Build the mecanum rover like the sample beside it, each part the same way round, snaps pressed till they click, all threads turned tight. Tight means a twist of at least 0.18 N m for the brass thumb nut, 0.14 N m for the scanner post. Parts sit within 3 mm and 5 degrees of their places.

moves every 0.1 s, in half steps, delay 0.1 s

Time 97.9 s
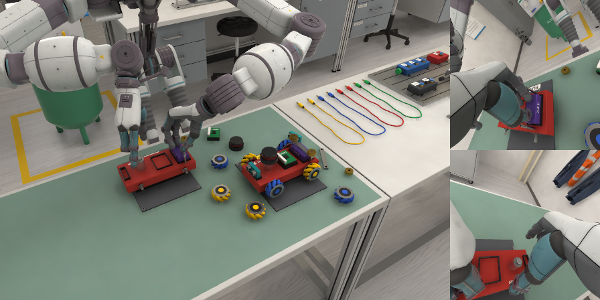C540 R433657448501600495493495400081t522489653i524627654m508554600e320603468 L460667462474595483582512444013t520459653i534425654m509425655e563614540

Rm501500493
L500524500
L500488500
L500438498e506470494
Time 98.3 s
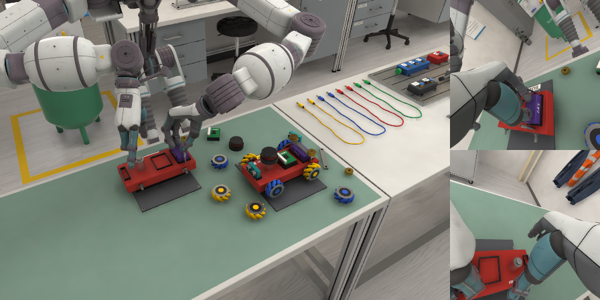C540 R433658448501600495493495400085t521486652i521629653m509554594e320603468 L460666463474595484582513444018t524463655i534425654m509425655e563614540

Rm500500499 L500428498t501502500e506464494
L500460500t496494498e502480498
Lt495493498
L500502500
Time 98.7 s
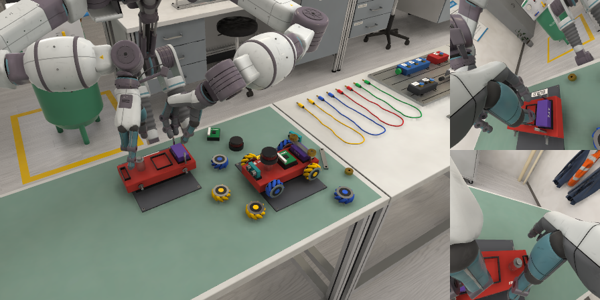C540 R433657448501600495493495400085t521486652i521629653m509554593e320603468 L460656462474595484582514444017t523462654i534425654m509425655e564609539

Lt498497499
hold
Lt500501500i500497501m500501499
Lt499514503i498482504m499511490
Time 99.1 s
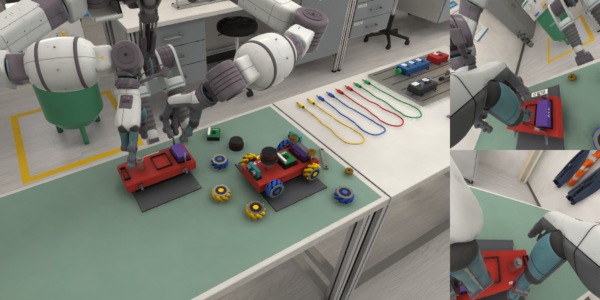C540 R434658447501600495493495400085t521486652i521629653m509554593e320603468 L461656462473595485582514444014t522460653i534424655m509425654e564609539

Lt500533503i497466503m498522468
Lt500545500i494456499m499518452
Lt501538497i491464495m500507453
Lt500526495i491478495m501500471
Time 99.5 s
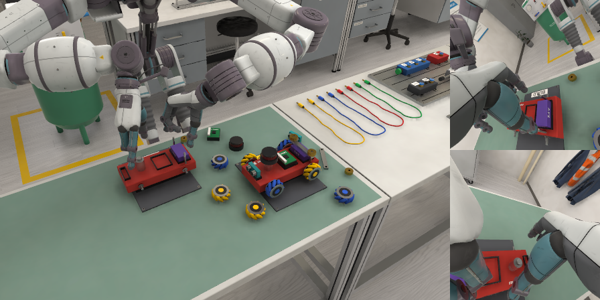C540 R434658447501600495493495400085t521486652i521629653m509554593e320603468 L461656462473595484582514444068t521502655i528380656m507446607e564609539

Lm501500487
Lm501501495
hold
hold
